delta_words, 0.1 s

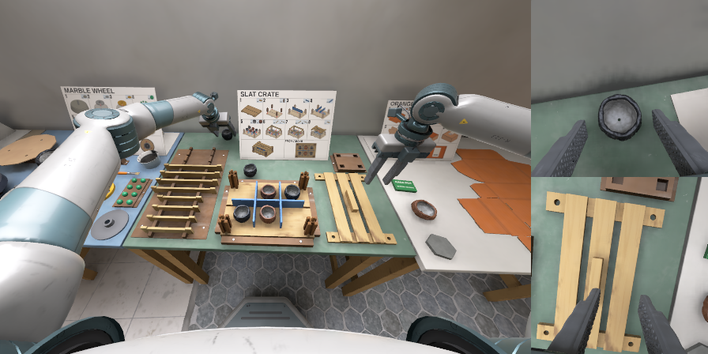R 369 447 377, 0 100 0, 100 0 -3, 50. L -209 550 780, 12 86 49, 99 -9 -8, 84. Base. Head 0 49. Camera 586, 0 75 66, 100 0 0

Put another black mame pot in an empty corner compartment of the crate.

R right 0 L right 2 down 13 away 9 tipaway 0 B500500500
